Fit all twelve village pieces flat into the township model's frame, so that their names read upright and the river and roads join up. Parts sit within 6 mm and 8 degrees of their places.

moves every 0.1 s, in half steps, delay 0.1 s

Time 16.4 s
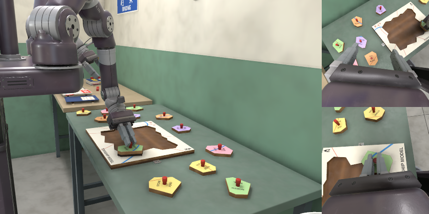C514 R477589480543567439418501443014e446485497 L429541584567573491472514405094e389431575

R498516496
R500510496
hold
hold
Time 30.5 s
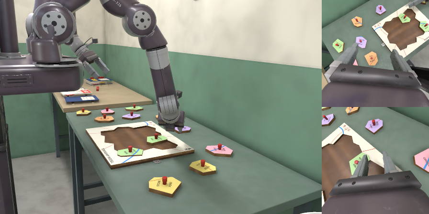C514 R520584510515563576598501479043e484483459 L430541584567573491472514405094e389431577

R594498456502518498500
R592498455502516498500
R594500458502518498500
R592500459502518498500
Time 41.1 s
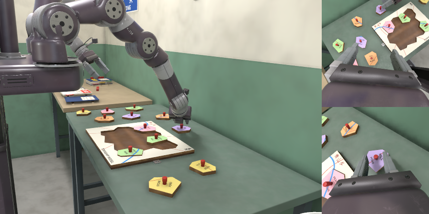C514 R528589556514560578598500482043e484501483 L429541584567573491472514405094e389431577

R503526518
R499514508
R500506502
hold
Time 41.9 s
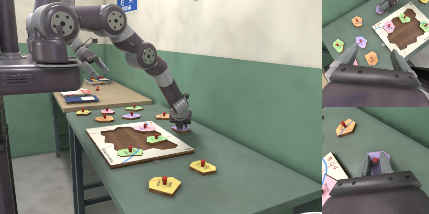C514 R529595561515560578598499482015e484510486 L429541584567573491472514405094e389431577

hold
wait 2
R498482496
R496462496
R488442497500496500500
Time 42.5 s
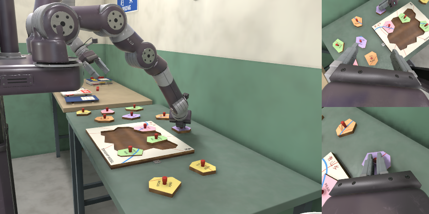C514 R529595561515561578598500482014e484509486 L429541584567573491472514405094e389431577

R472436494500492500500
R445446489500488500500
R419466485502482500500
R399482482502480500500
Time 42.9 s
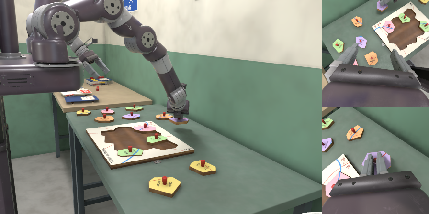C514 R523583560511561579599499486014e482495486 L429541584567573491472514405094e389431577

R387492481500480502500
R381496478500480502500
R379498478500480502500
R379498478502480500500
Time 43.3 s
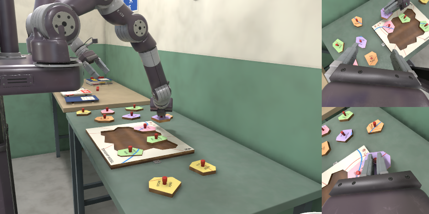C514 R504581557502561579600499498014e475487485 L429541584567573491472514405094e389431577

R379498478502480500500
R383500478500482500500e452490496
R389506479500482502500
R409516480502482502500
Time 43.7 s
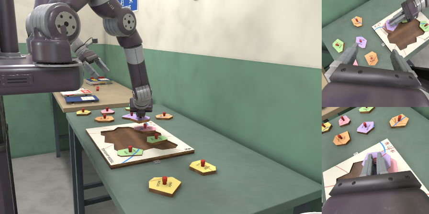C514 R476581552491561579599499512014e465483485 L429541584567573491472514405094e389431577

R429526484502482500500
R459526491500488500500
R480520494500494500500
hold
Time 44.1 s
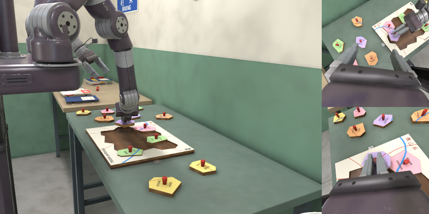C514 R462586549482561577597500523014e460486485 L429541584567573491472514405094e389431577

hold
R500498498
hold
R500500498
R500506500500498500500
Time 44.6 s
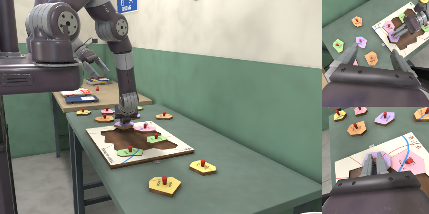C514 R461588549481561577597500524014e460487486 L429541584567573491472514405094e389431577

R500512500
R500514498
R498514496
R498516498
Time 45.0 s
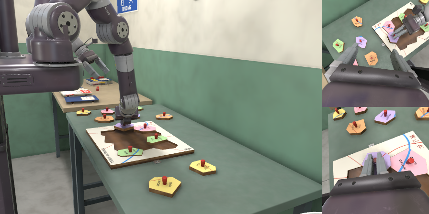C514 R461590549480561577597500525014e460490486 L429541584567573491472514405094e389431577

R498516500
R498510498
R500502498
hold
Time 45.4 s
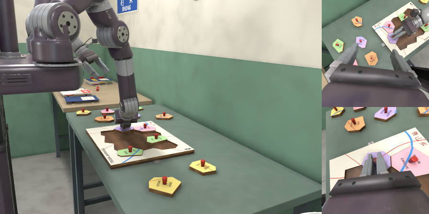C514 R461593549480561577597500525014e460493486 L429541584567573491472514405094e389431577

hold
R498498498500500500529
hold
hold
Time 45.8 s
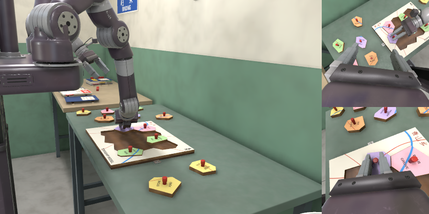C514 R461593550480561577597500525040e460493487 L429541584567573491472514405094e389431577

R500498498
R500496498
R500486498
R500472500
R500462506498504500500
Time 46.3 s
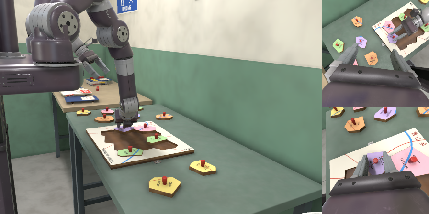C514 R461592550480561577597500525043e460492486 L429541584567573491472514405094e389431577

R501458518498508500500
R501468542496512500500
R503484562496514500500
R505494581496516500500
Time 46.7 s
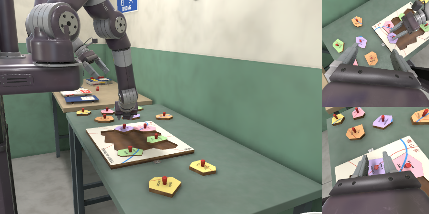C514 R461585554485562577598500520043e457485488 L429541584567573491472514405094e389431577

R505498589496518500500
R504498593496518500500
R504498593496518500500
R504500593496518500500
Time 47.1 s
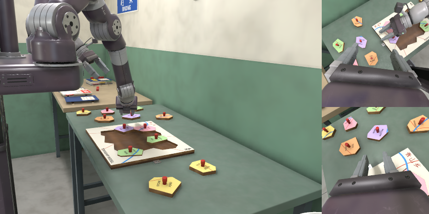C514 R462585573494565576600501508043e452488496 L429541584567574491472514405094e389431577

R504502593496518498500
R503504583496518498500
R504506571496516500500
R504508548496512500500
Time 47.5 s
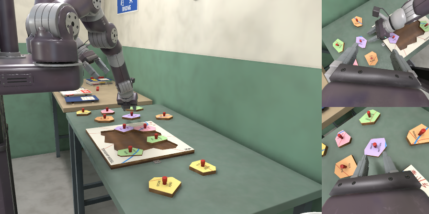C514 R463585593504567574600500495043e448495505 L429541584567574491472514405094e389431577

R504506530498508500500
R501504512500506500500
R500500502
hold
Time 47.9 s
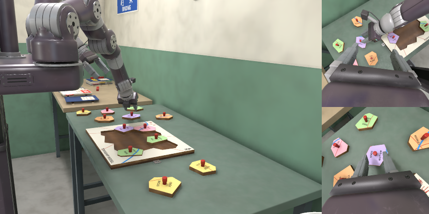C514 R463587600508569572599500489043e446500509 L429541584567574491472514405094e389431577

hold
R501508514
R500522530500498498500
R499532536
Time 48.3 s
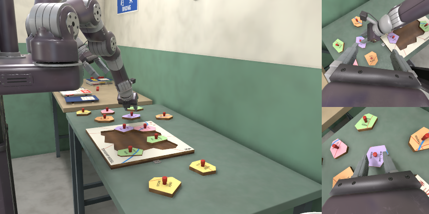C514 R464588603509568572599500488043e446501510 L429541584567573491472514405094e389431577

R502532530502498500488
R503526518502500500500
R502514506
R500504500
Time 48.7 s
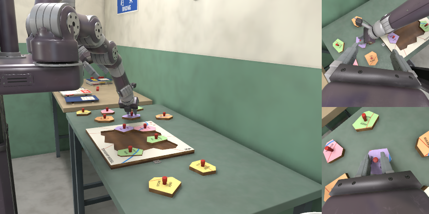C514 R464595609508568573599500489031e447510514 L429541584567574491472514405094e389431577

hold
hold
R498496498500500500470
hold
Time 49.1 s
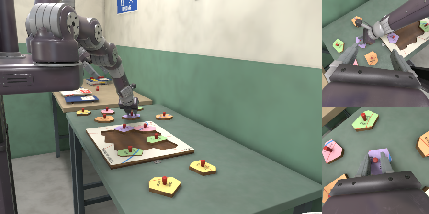C514 R464595609508568573599500489026e447511514 L429541584567573491472514405094e389431577

hold
R500498496
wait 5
R496498496
hold
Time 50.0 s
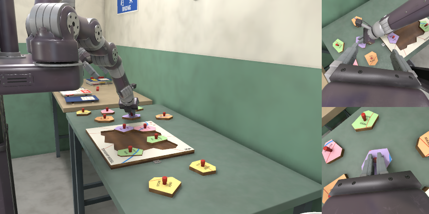C514 R464595609508568573599500489014e447511515 L429541584567573491472514405094e389431577

hold
hold
R498480496
R498460494
R499440486500496500500
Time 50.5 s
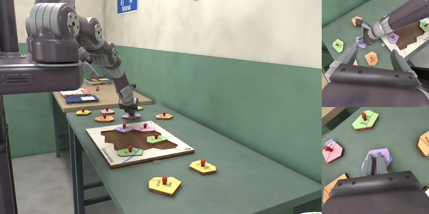C514 R464594609508568573599500489014e446510514 L429541584567573491472514405094e389431577

R498436472500490500500
R500446450500484500500
R498466426500478500500
R500484404500476500500
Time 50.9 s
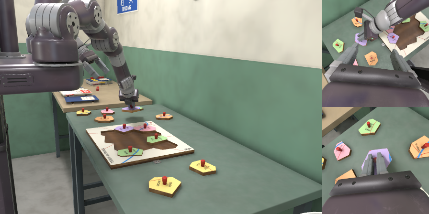C514 R464583604504568573600499495014e448495513 L429541584567573491472514405094e389431577

R499494394500476500500
R499498390500476502500
R499498390500476502500
R499498390498476502500
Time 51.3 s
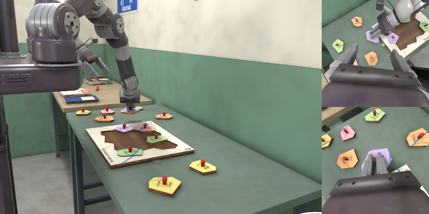C514 R464581583492568573599499512014e455484505 L429541584567573491472514405094e389431577

R499498390500476500500e541470467 Le500500498
R499500388500476500500
R499498388500476502500
R499498388500476502500
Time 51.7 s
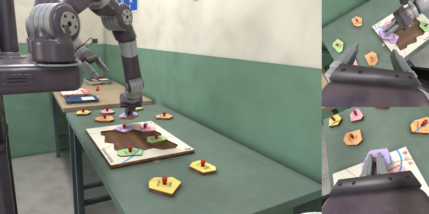C514 R464581560480568571596499528014e463478497 L429541584567573491472514405094e389431577

R499498388500476500500
R499500390500476500500
R499500390500476502500
R501498388500476502500
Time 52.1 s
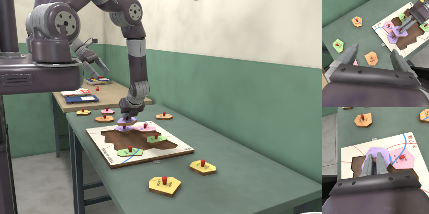C514 R465581537469568566590499543014e472475487 L429541584567573491472514405094e389431577

R501498390500476500500
R499502390498476500500
R499506396498476500500
R499516414500478500500
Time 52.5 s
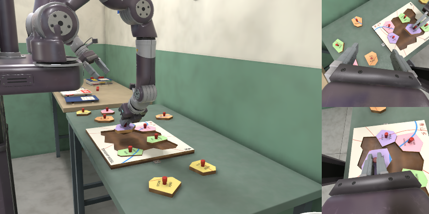C514 R465581515458568560582499558014e482474474 L429541584567573491472514405094e389431577

R497524434500480502500
R497526460498486500500
R498522480498490500500
R499512492
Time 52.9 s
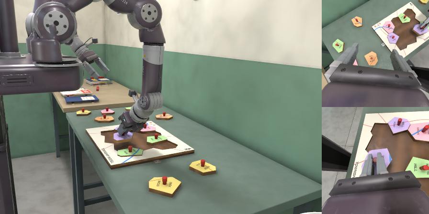C514 R465586501450568554573500568014e488478466 L430541584567573491472514405094e389431577

hold
hold
hold
R502508496500502496500
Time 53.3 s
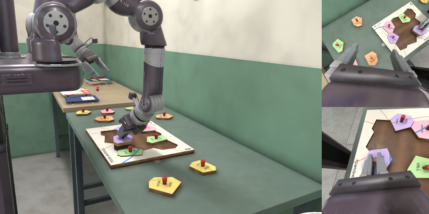C514 R465587500449568553572500570014e488480466 L429541584567573491472514405094e389431577

R504516496500502494500
R502516496
R500512498
R500510498
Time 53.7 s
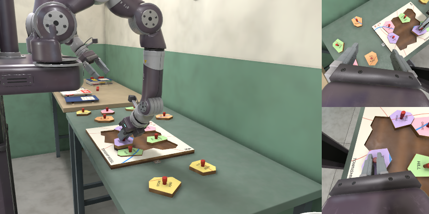C514 R466590500451569553572498569014e488482466 L430541584567574491472514405094e389431577

R498510498
R498512498
R496514496500502498500
R498510496
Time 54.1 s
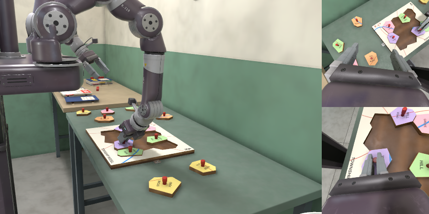C514 R466593500451569553572498569014e489484466 L429541584567574491472514405094e389431577

hold
hold
hold
R498500498500498500529
hold
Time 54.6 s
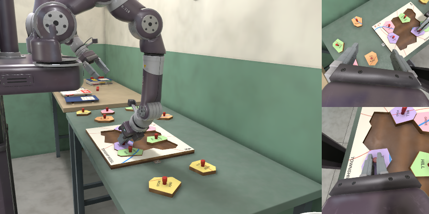C514 R466594499452569553573498568014e489485465 L429541584567573491472514405094e389431577

R498498498500500500500
hold
R498492498
R500482498
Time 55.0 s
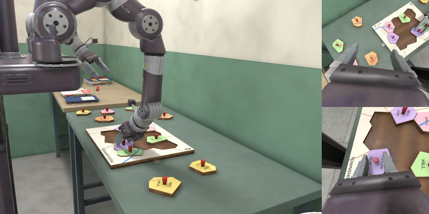C514 R466594499452569553573498569043e489485466 L429541584567574491472514405094e389431577

R506468497500504500500
R515458491500510500500
R532462481502520502500
R553476468502528502500
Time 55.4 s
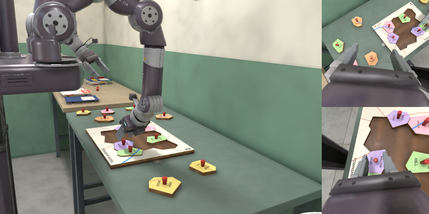C514 R468587498455570556576498565043e488480464 L429541584567573491472514405094e389431577

R572490456502532502500
R586496449502534502500
R595498444502536502500
R595500442502536502500
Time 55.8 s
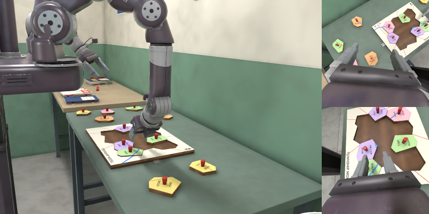C514 R484585489468568566589499545043e492478451 L430541584567573491472514405094e389431577

R597500440502536500500
R597500440502536500500
R597498440502536500500
R597498440500536500500
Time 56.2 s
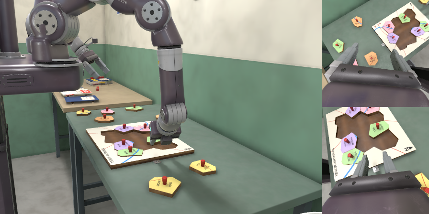C514 R504585476485566573598499520043e496480436 L430541584567573491472514405094e389431577

R597500440500536500500
R597500440502536500500
R593504441502536500500
R585508447502536500500
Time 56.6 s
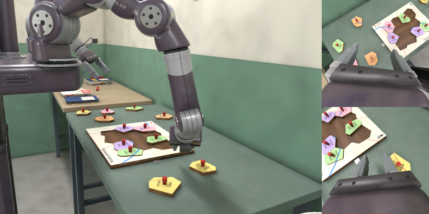C514 R525585464504565576600500495043e497483426 L430541584567573491472514405094e389431577

R566508457502532498500
R544508472500524498500
R525504484500514498500
hold
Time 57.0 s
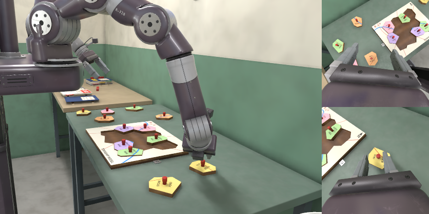C514 R537587456518564574597500476043e498487421 L430541584567574491472514405094e389431577

hold
hold
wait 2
R498500502
R498500504
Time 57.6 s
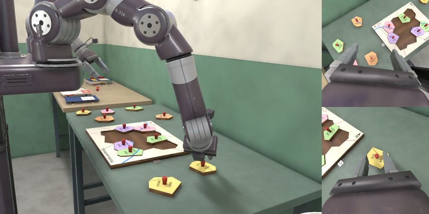C514 R538587456520564574597500474043e497488421 L430541584567574491472514405094e389431577

hold
hold
hold
R503508508
R508522519500502500500
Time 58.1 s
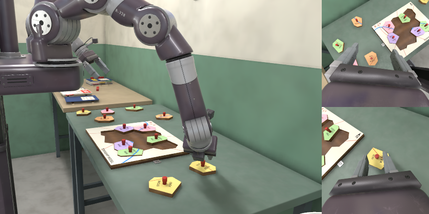C514 R538587456520564574597500474043e498488421 L430541584567574491472514405094e389431577

R508532525
R506534523500502500488
R503526514
R500514506
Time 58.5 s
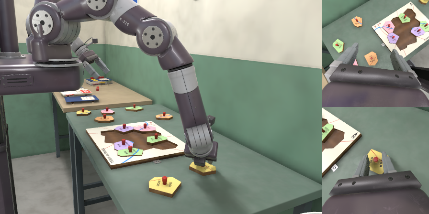C514 R540594461520564574596501473030e499494424 L430541584567574491472514405094e389431577

hold
R498500500
hold
R498498500500500500470
hold
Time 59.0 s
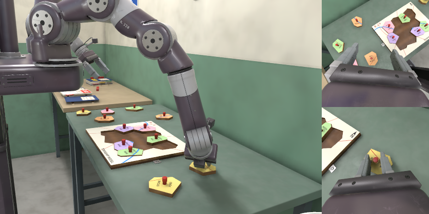C514 R540596462521564574596500473031e499497425 L430541584567574491472514405094e389431577

hold
hold
hold
hold
R498482500
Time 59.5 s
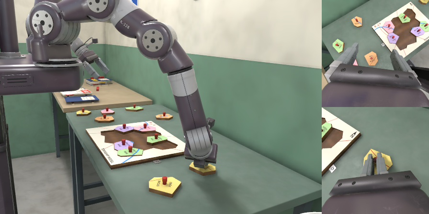C514 R540595462521564574596500473014e499496425 L430541584567574491472514405094e389431577

R498462500
R498442502496504500500
R495434508494512502500
R491444517490520505500
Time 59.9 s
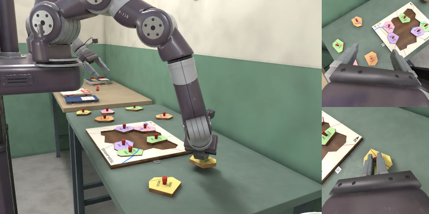C514 R540587462523566572595499470014e498489425 L430541584567574491472514405094e389431577

R484464527485526509500
R479478532481530510500
R475486536479530510500
R473490536479530512500
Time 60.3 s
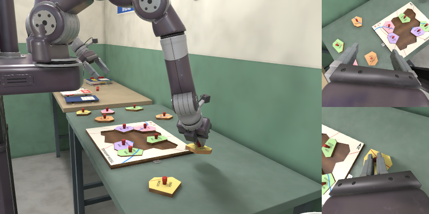C514 R537580468532575558588501452014e495474434 L430541584567574491472514405094e389431577

R471492536479530514500
R471490536481530516500
R471490536481530516500
R471492536483530515500
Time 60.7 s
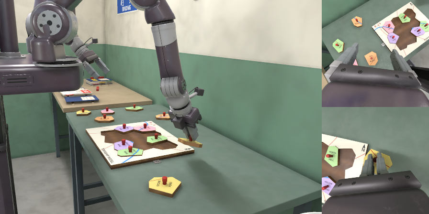C514 R532579475534584541576501436014e489465448 L430541584567574491472514405094e389431577

R471492538487530515500
R471492538489530515500
R471492538491528513500
R471494538493530511500
